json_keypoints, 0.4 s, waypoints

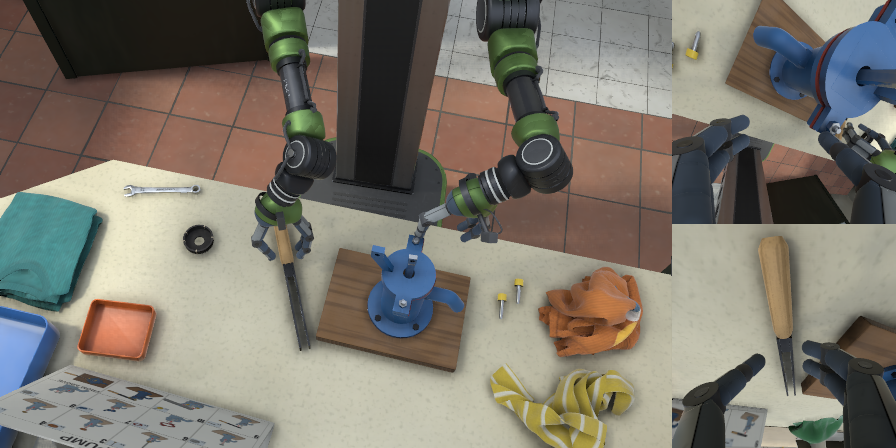R 502 -128 72, 31 13 -94, -38 93 0, 40, tips 0 -29 146, 12 28 147, -12 28 147. L 469 170 203, 11 -29 -95, 35 -88 31, 75, tips 0 47 145, 12 -45 146, -12 -45 147. Camera 1038 64 1277, -45 -8 -89, -18 98 1
{"right": {"points": [464.8, -143.6, 184.7, 513.4, -156.0, 71.7, 490.9, -100.5, 71.8], "thumb": [0.0, -29.3, 145.9], "index": [11.5, 27.8, 146.6], "middle": [-11.5, 27.6, 146.9]}, "left": {"points": [456.0, 205.1, 317.3, 485.4, 128.1, 218.0, 452.5, 211.9, 188.5], "thumb": [0.0, 46.6, 145.0], "index": [11.5, -45.2, 146.3], "middle": [-11.5, -45.4, 146.6]}}

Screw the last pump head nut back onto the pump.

{"right": {"points": [469.9, -141.9, 182.9, 518.1, -154.5, 69.7, 495.5, -99.0, 69.8], "thumb": [0.0, -29.4, 145.9], "index": [11.5, 28.4, 147.3], "middle": [-11.5, 27.7, 146.9]}, "left": {"points": [457.9, 208.0, 315.3, 488.2, 131.4, 216.0, 453.9, 214.8, 186.5], "thumb": [0.0, 46.9, 145.1], "index": [11.5, -45.9, 146.3], "middle": [-11.5, -46.1, 146.6]}}
